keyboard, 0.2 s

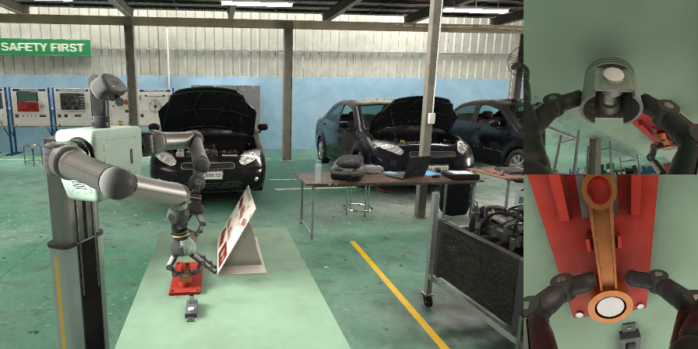R -272 649 1426, 11 99 2, 99 -11 11, 27, tips 0 -23 129, 23 102 129, 0 21 131, -23 102 129. L -318 608 1777, -10 93 -35, 89 -8 -46, 51, tips 0 36 137, 23 -86 142, 0 -33 138, -23 -78 145. Base. Camera 684, 0 19 98, 100 0 0

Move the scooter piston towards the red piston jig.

R> x1 L> f10 s38 i4 e2 l1 x15
